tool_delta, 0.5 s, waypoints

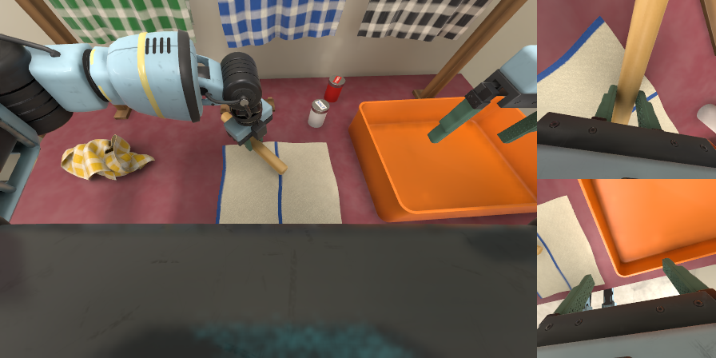R 339 229 199, 0 100 0, 100 0 0, 110. L -42 415 331, 4 99 15, 72 -13 68, 31. Base. Head 0 63. Camera 1277, 0 89 45, 100 0 0

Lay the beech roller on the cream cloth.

R500500501 L426454494509489567484
